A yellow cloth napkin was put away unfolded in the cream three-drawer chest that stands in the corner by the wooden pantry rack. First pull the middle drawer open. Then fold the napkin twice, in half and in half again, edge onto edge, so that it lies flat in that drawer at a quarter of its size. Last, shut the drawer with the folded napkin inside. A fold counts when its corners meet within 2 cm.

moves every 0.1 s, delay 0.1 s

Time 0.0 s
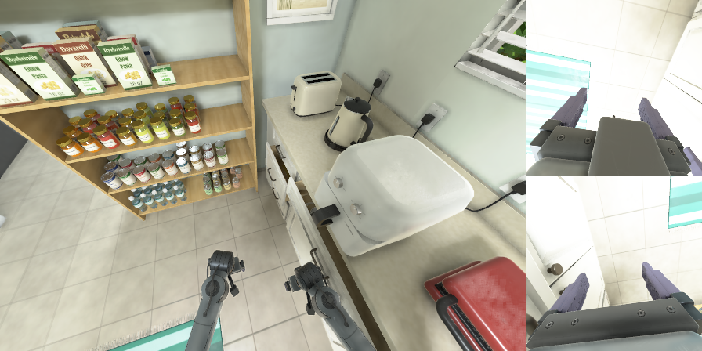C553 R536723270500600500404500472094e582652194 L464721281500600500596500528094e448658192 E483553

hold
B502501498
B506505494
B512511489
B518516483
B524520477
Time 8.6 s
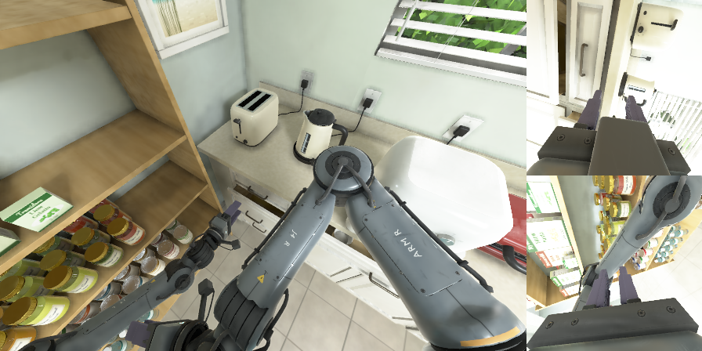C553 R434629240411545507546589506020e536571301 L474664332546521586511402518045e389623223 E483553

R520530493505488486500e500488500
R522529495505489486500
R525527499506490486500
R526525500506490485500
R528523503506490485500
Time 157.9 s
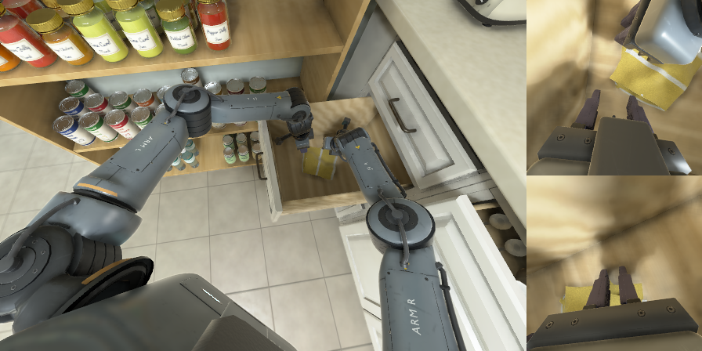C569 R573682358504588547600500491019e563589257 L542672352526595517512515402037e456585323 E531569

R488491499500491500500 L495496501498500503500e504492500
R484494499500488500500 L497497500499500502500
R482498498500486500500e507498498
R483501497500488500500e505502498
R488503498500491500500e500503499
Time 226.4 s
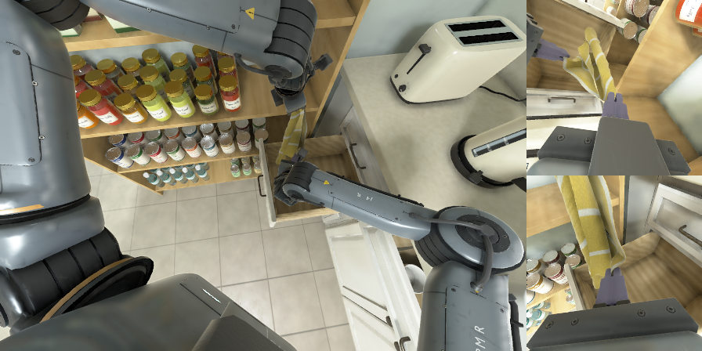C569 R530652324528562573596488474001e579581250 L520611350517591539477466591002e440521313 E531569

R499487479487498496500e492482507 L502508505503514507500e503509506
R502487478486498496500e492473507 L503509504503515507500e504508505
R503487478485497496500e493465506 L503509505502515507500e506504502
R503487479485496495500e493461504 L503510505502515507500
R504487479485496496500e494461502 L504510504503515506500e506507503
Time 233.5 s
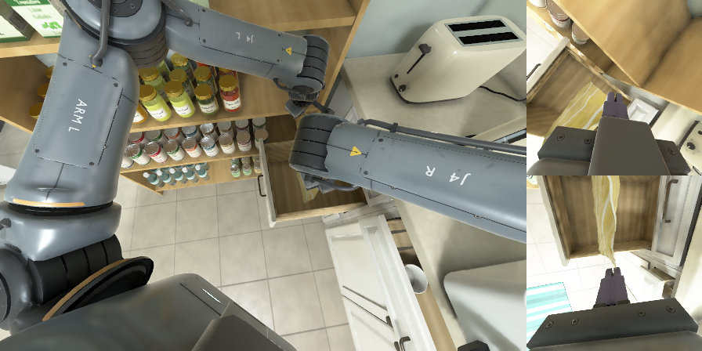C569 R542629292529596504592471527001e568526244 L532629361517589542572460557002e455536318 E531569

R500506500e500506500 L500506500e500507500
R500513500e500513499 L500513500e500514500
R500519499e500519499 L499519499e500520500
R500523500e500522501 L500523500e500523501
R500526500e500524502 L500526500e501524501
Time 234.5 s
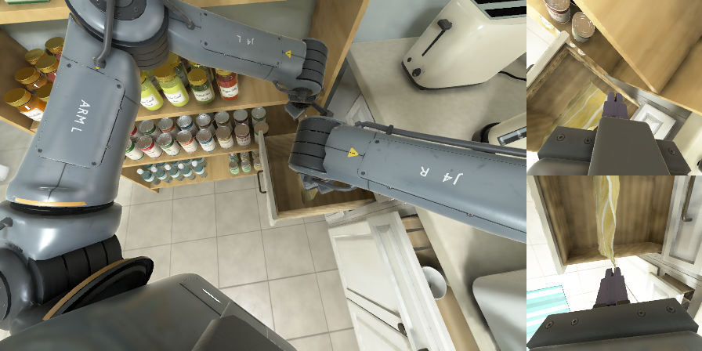C569 R542631292529596504592471527001e568529245 L532631361517589542572460557002e455538318 E531569

R500521500e500521500 L500522500e501521500
R500520500e500520500 L500520500e500520500
R500519500e500520500 L500519500e500520500
R500519500e500520500 L500519500e500520500
R500516500e500518498 L500516500e500518499
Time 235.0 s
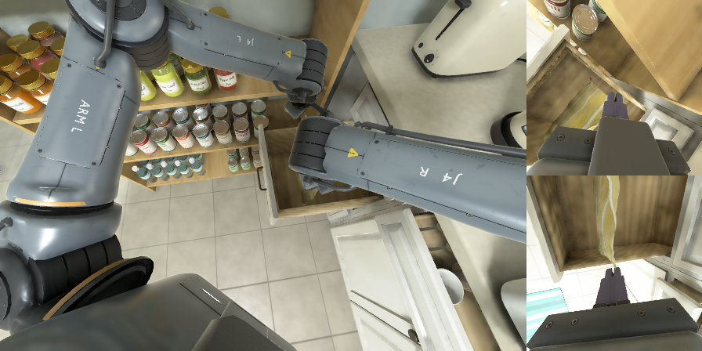C569 R542631292529596504592471527001e568529245 L532631361517589542572460557002e455538318 E531569

R500510500e500513497 L500510500e499513499
R500504500
hold
hold
hold
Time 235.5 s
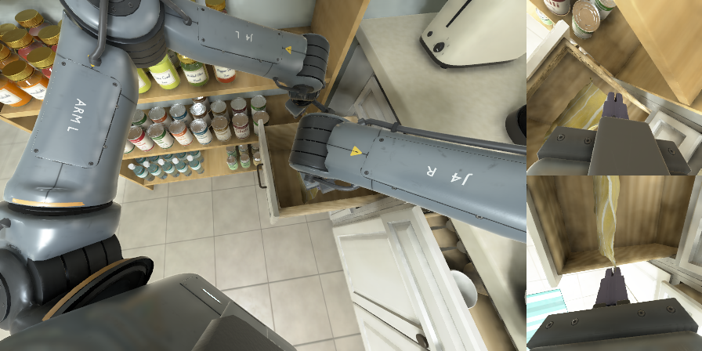C569 R542629292529596504592471527001e568526244 L532629361517589542572460557002e454536318 E531569

hold
hold
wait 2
R497501499500500501500 L497501500500500501500
R494501499500500502500 L494502499
R489502499499500503500 L489502498500500502500
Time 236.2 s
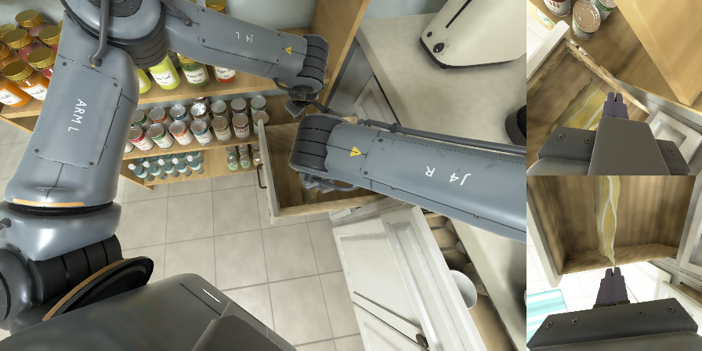C569 R540629291527596504592473527001e568527244 L531630361516589542572461557002e454536318 E531569

R485503498499500504500 L485503498499499503500e491503504
R486505498499500504500 L485505498e490507506
R489507498499500503500 L488508498500500502500e492509506
R494511499 L494511499e496513506
R499515500500499501500 L500514500e498518507
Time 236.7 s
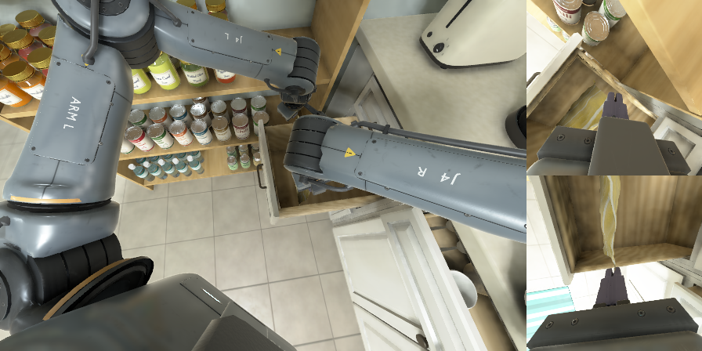C569 R534632291522598502594478527001e568530246 L524632360512590542573463558002e450540321 E531569

R504516500499499501500 L504516501500499499500
R507516501499499500500 L507516501
R511515502499499499500 L511515501500500498500
R514514502499499499500 L514514502500501497500
R516513502498499499500 L517513503501501497500
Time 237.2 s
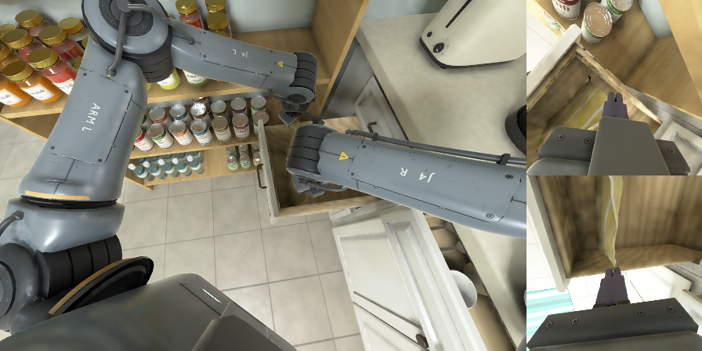C569 R539642291522598501593479529001e570535248 L529642361514590541572462558002e453547322 E531569

R519512502498498499500 L519512503501500497500
R519511503498498499500 L519512503500500497500
R519512503498498499500 L519513502500500496500
R518513503498498499500 L518513502501499496500
R518513502498499499500 L517513502501499496500
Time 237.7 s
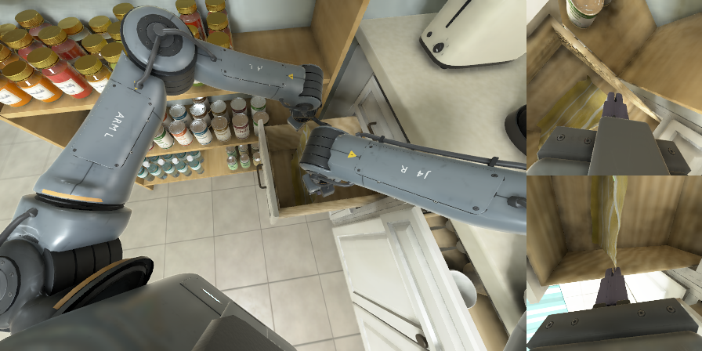C569 R549648293524597497592478533001e572539249 L539649362520588542569457558002e460554321 E531569

R517513502498499499500 L517512503500499496500
R515512502498498500500 L516511503500499496500
R512508502 L511509502500499497500
R508505501499499500500 L507506501500499498500
R503503501
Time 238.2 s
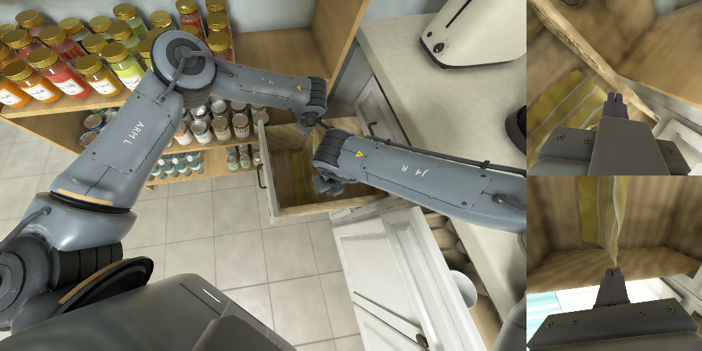C569 R556654293525597495591479536001e574542249 L546654363524587543565453560002e465560320 E531569

L501500500
hold
hold
hold
hold
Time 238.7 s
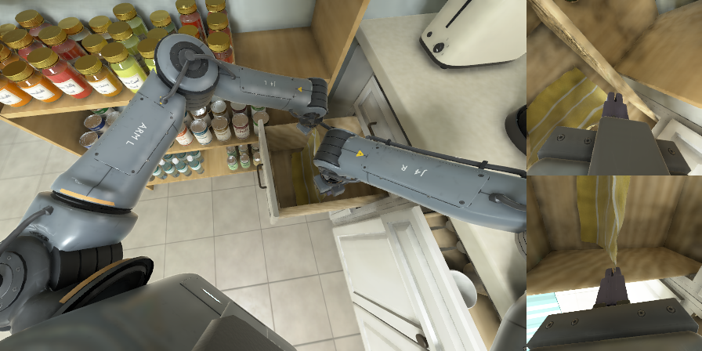C569 R557654294525597495591479536001e574543249 L547654363524587543564453560002e465560320 E531569

R503500500 L502501501501500499500
R506501500499500501500 L505503501501499498500
R510501501498500501500 L510505501500498497500
R513502502498500501500 L514506502500498495500
R515504503497500502500 L515508502500498495500
R515507503497499502500e510512498 L515510502500498495500
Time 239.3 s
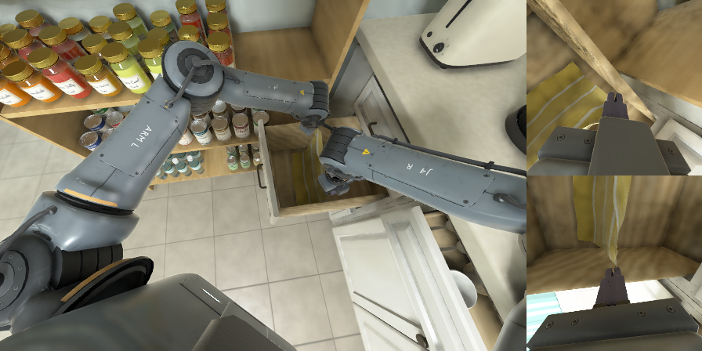C569 R562655294523597491591482537001e576544248 L552657364528585544559449562002e468564319 E531569

R515510502497499502500 L516511502500497495500
R515513501496499502500 L515514502500497495500
R515514502496499502500 L514515502500497496500
R514516502497499502500e505519502 L514515502500497496500
R514516502497499502500e506520501 L514515502500497496500
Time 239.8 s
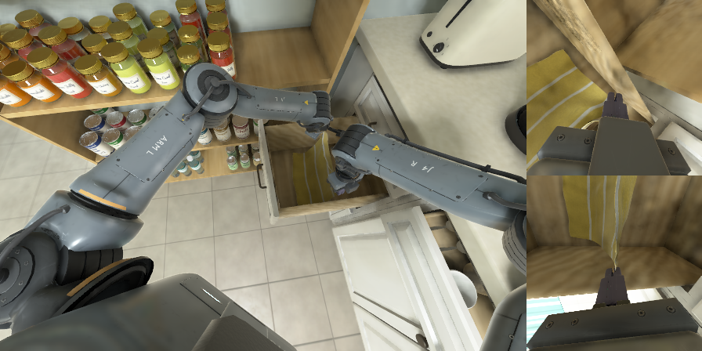C569 R570661296519597486591488539001e579552249 L560664365532583545552445565002e474573316 E531569

R514516502497499502500e503519502 L514516502499497496500
R513516502497498502500e500517503 L513516502499497496500
R512517502497498502500e497515504 L513515502499497496500
R512517502498499502500e500516502 L513515502499497496500
R511515502498499501500e501518502 L511514502499497497500
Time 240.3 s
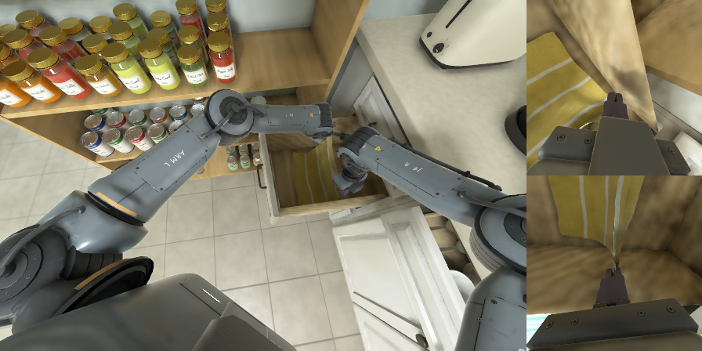C569 R577671297516597480591494542001e580562251 L567673366536582545544443569002e481583310 E531569

R509511501e500515501 L508510501500497497500
R505507501499499501500e499508501 L505506501
R502503500 L502503501
hold
hold
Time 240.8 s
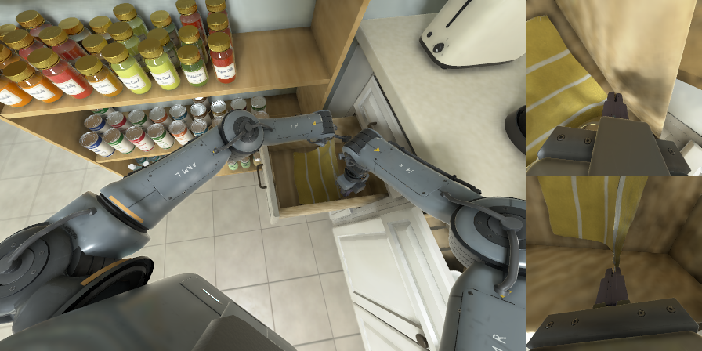C569 R581675297515597479590496543001e580567251 L571677367537581546540442571002e484587306 E531569

hold
hold
L500500500
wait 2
R498502500 L498502500
R495505500499500500500 L495504500500500501500
R489509499498499501500 L491508499500501502500
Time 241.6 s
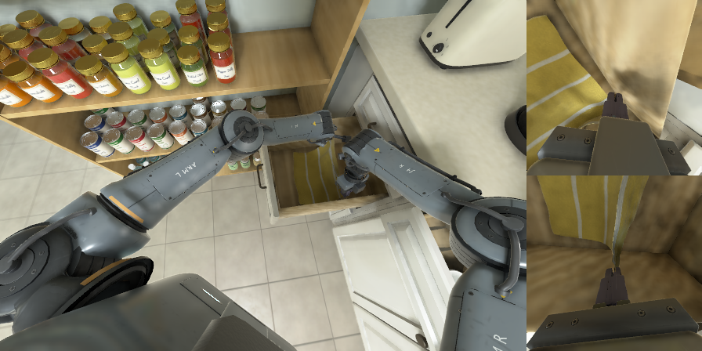C569 R580676297515597478590496543001e579567252 L570678367537581546540442571002e483587307 E531569

R485511498498498501500 L488511498501502503500
R484512498498498501500 L486512497501502503500
R484513498498498501500 L485512498501503503500
R483513499 L485512498501503504500
R482512498499499501500 L484512498501503504500e489505507
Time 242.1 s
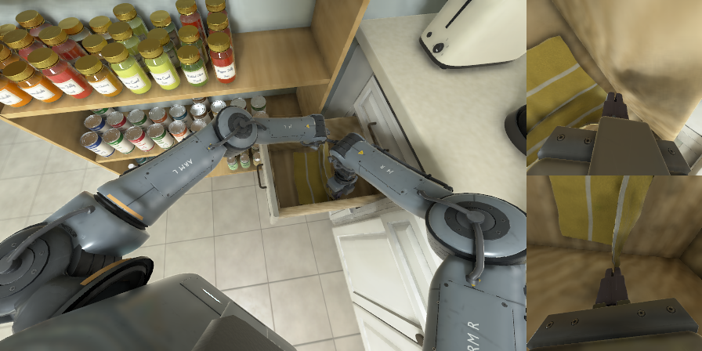C569 R571683296514596475589499546001e574573254 L562684365533583546548444567002e479588310 E531569

R482511498 L484511497500504504500e487504508
R481512498 L484511498500504504500
R482512499 L484511498501504504500
R484512498 L484512497500504504500
R484513498500500499500 L486512498500504504500
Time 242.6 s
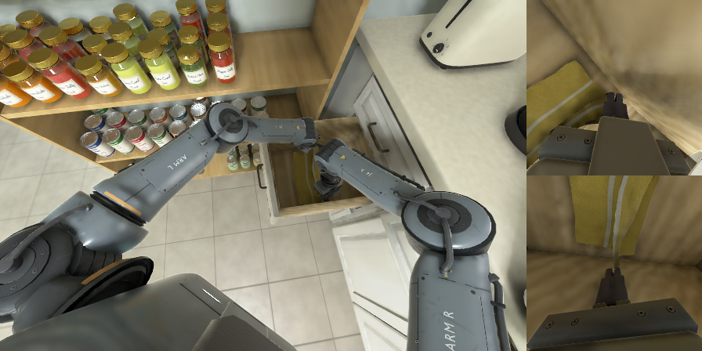C569 R562689295513596475589500546001e569578256 L554690364531584544556447563002e473589314 E531569

R485513498500501498500 L487512498500504504500
R487513498500502498500 L487513498500504504500
R487514499501502498500 L488513499500503504500
R488514499 L489513499499503504500
R488514498501501499500e494516499 L490512498499504503500
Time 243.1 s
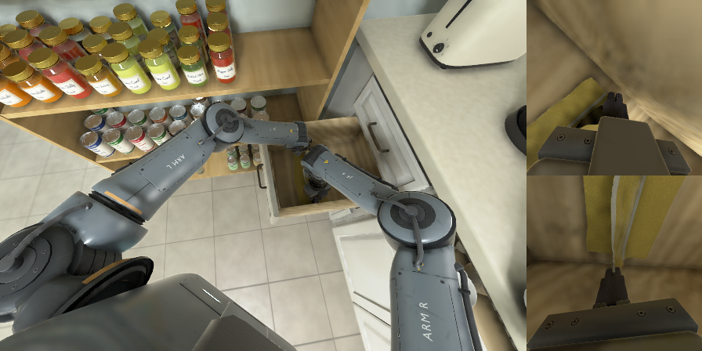C569 R554697294516595475590497544001e562584258 L547697363527587542564451559002e472591314 E531569

R490513499501502498500e493517499 L491513498500503502500
R491513499 L492513498500503502500
R492512499501501499500 L493512499499503502500
R494511500 L494511500499502502500
R496508500501500499500 L496508499
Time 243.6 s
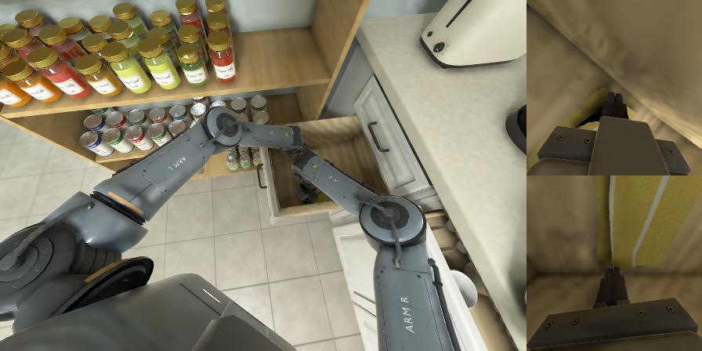C569 R549703294518595476591494541001e558591258 L542704363526588539569455556002e471594313 E531569

R497505500 L498505499500501501500
R498503500 L498503500
hold
hold
hold
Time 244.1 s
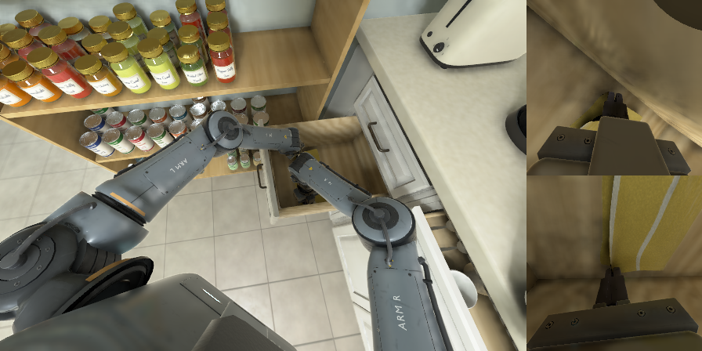C569 R548705294518595477591493541001e557592258 L541706362525589539570456556002e471595313 E531569

R499503500 L499503500
R498507499500500501526 L499506500500500501526
R497508499 L498508499
R499507500 L499508499
R499505500499500501500e497509497 L497506500
R497503499e499508496 L497502500500500501500
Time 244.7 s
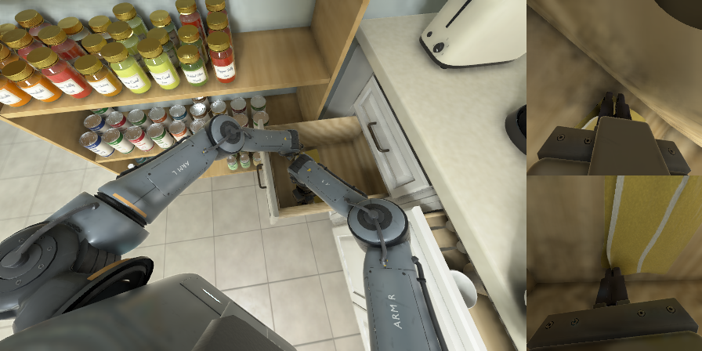C569 R547709293517596476591494541017e555596257 L540709363524589539571456556028e472598312 E531569

R495501499500499502500 L494502498500500503500
R492500498500499503500 L491502498500500503500
R490500498499499504500 L488502497499500504500
R487500498499498505500 L485501498499500505500
R485499498499498506500 L485501498499500506500
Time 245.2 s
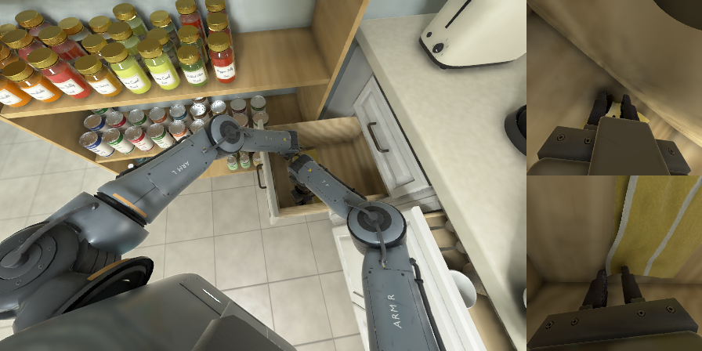C569 R543710293512596476590499543027e556597256 L536709362520590538573460556028e471596313 E531569

R486498498499499506500 L485499498499500506500e496499503
R487495498499499505500 L488495497500500505500e493498505
R489490499499499505500 L490490498500500504500e493494507
R493484499 L494483498e494485509
R499479500 L499479497500500501500e496481508
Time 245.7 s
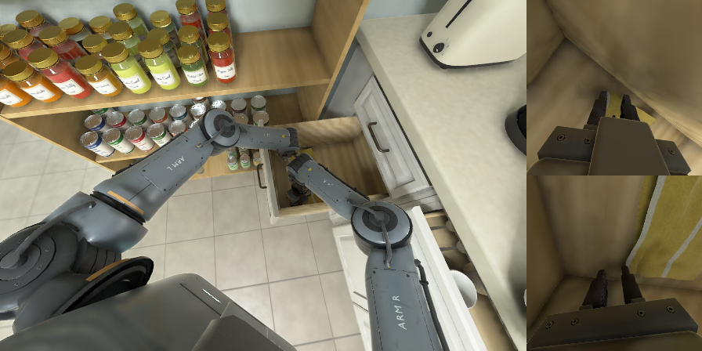C569 R536705292503597474589509545027e559594257 L529705360511592538576468556028e467592316 E531569

R502478501 L502478496e495484507
R503481500500500499500 L504482496500500499500e495488506
R503489499e504489502 L503489498
hold
hold
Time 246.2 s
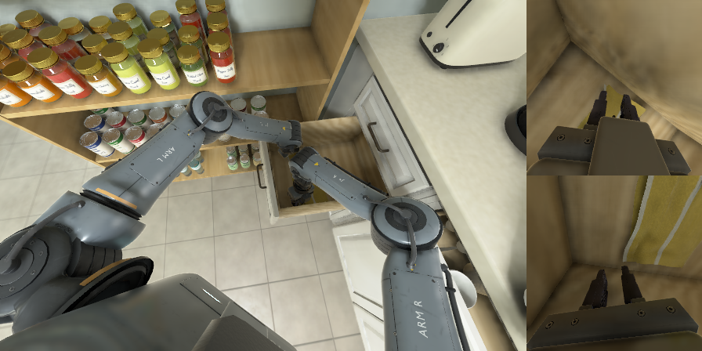C569 R537697292504597474589508545027e563587257 L531697359512592538576467556028e466587318 E531569

hold
R502497501501502499500 L500497500499497499500
R505493502502505498500 L500492500499493497500
R510486504504510497500 L501486500499488494500
R514481504505515495500 L501482500498483492500
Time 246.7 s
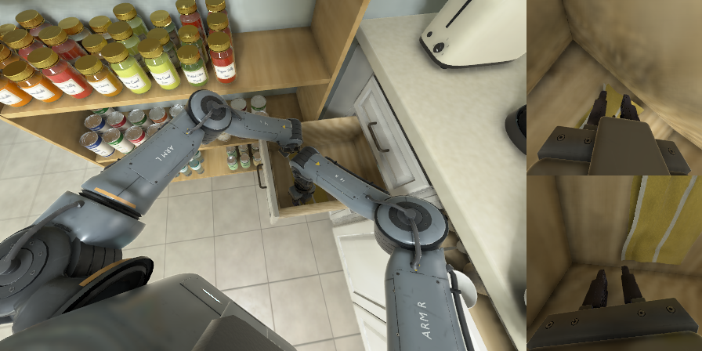C569 R538695293505597476591505540027e566585256 L531695359512592538570465562028e464585320 E531569

R518477504506518494500 L501477500497479490500
R519474506506520493500e519479493 L500474500497475489500
R518476506506521494500e516477494 L500475499496472488500
R516479506506521495500e515482493 L501479498495471488500
R513484505506521496500e512487495 L501483496495469487500
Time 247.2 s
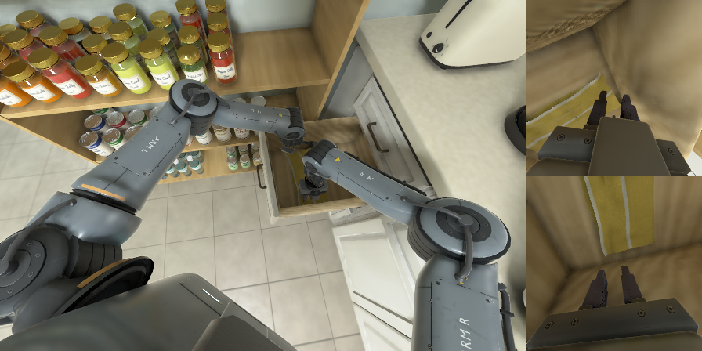C569 R548682295509599485600492504027e577575252 L531682359514591538527460587028e456582323 E531569

R511487506506521497500e509486496 L501486495495466486500
R509489506505521498500e508490496 L500487495495465486500
R509489506505521498500e509496495 L500488495494465486500
R509489506505521498500e509497494 L501488495494465486500
R509490505505521498500e508495496 L501489495494465486500
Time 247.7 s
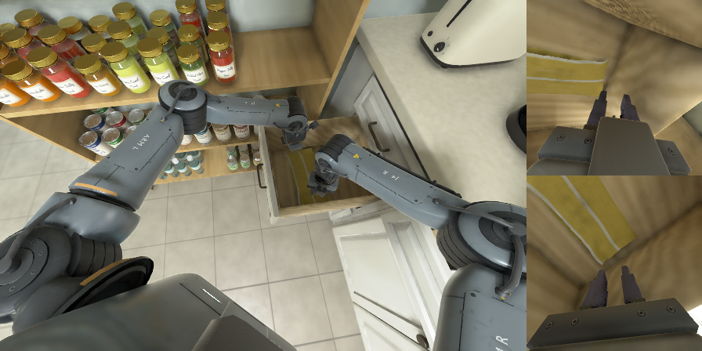C569 R554675299510599492592488463027e582571250 L531674356514592537458471586028e452585324 E531569

R508491505505521498500e505490497 L501492495494465486500
R507493505505521498500e504491498 L502493496494465485500
R506495504504520499500e505498497 L502495496494465486500
R505497504504519500500e506502496 L502498497494465486500
R506498504504519500500 L504500497493465486500
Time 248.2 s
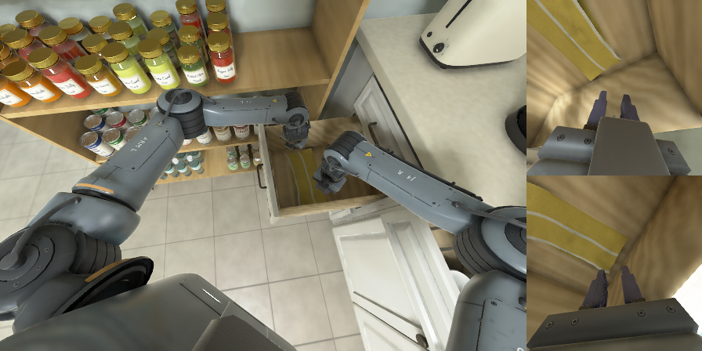C569 R558671301510599497570491429027e585569247 L532670354514592536409498541028e451590323 E531569

R505499503503518500500 L503500498493465486500
R505499503503518500500 L503500498494465486500
R505499504503518500500 L503500498494465486500
R504499505503516500500 L504500496492465487500
R503499506503514500500 L505500495491465487540
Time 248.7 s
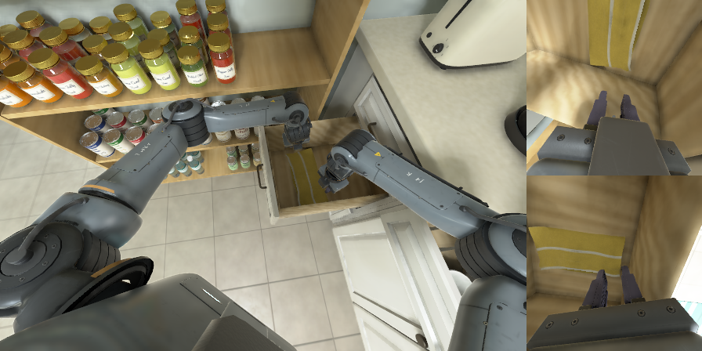C569 R561670304510600500538496408027e587571246 L534670352516593533410527467028e451597321 E531569

R503499507502511500500e498499502 L506500495491465488540
R502500509501509500500e493495504 L506501494490465488540
R501500511501507501500e493496506 L507500492489465488537
R501500511501506501500e493497504 L507500492488465489500
R502500510500505500500 L508501491488466489500e506505497
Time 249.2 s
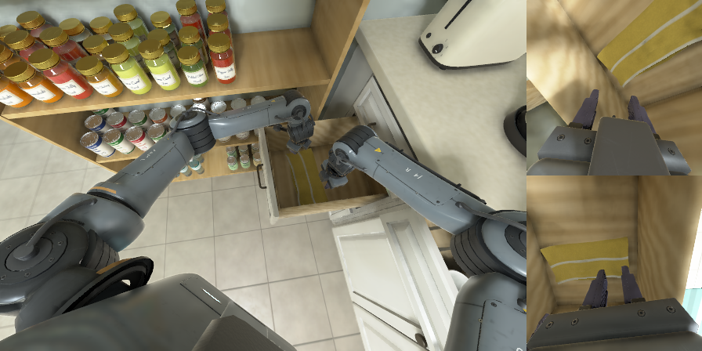C569 R562670309509600501522499402027e584570248 L538670348517595525459530414068e454602318 E531569

R501499511500505500500 L509499492489467489500e502499500
R500501510501504501500 L507500494490469490500
R500499509501503501500 L506499495491474491500
R502500505500503500500 L505501495493482494500
R501500503500502500500 L503500497496489496500
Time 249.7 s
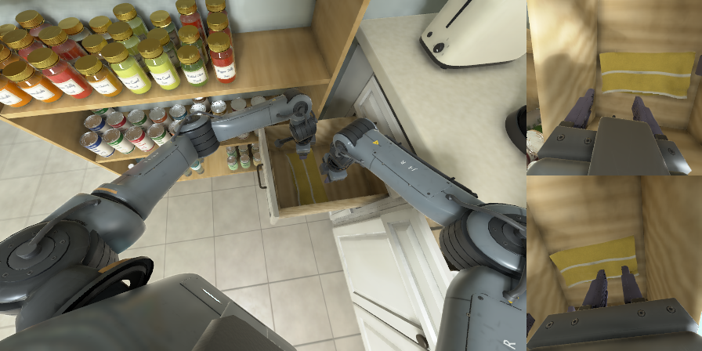C569 R562670314508600501515500401027e581571250 L541670345522596518510516402070e455604317 E531569

R500500502 L501500499498495498500
L500500500
L500500500500500500500
hold
R500501500
R500504500e500503500 L500504500e501503500
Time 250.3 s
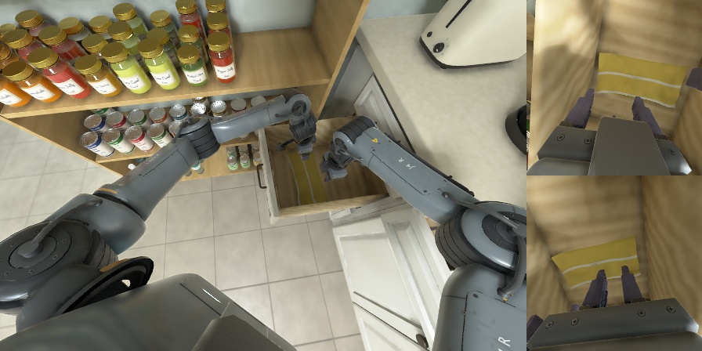C569 R563670314508600501514500401027e580571251 L542670344523596517517513402070e454605317 E531569

R500511500e500510500 L500511500e501510500
R500518499e499517500 L500519499e500517500
R500524499e499522501 L500524499e500521499
R500523500e499521501 L500522500e500520499
R500519500e499518500 L500519500e500518500
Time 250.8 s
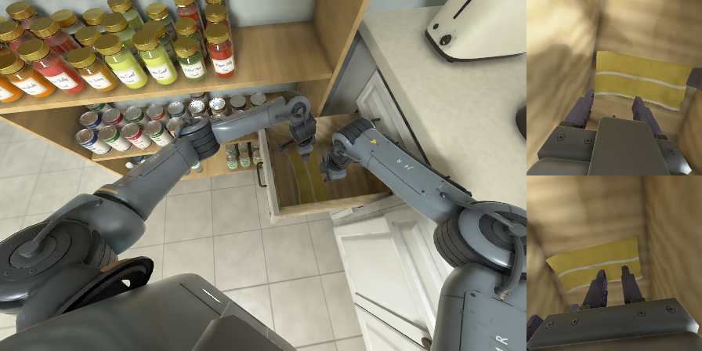C569 R563672314508600501514500401027e580573251 L542672344523596517517513402070e454606316 E531569

R500516500e500517500 L500517500e500518500
R500517500e500518500 L500517500e500518500
R500518500e500518500 L500517500e501518500
R500518500e500518500 L500518500e501518500
R500517500e500518500 L500518500e500518501
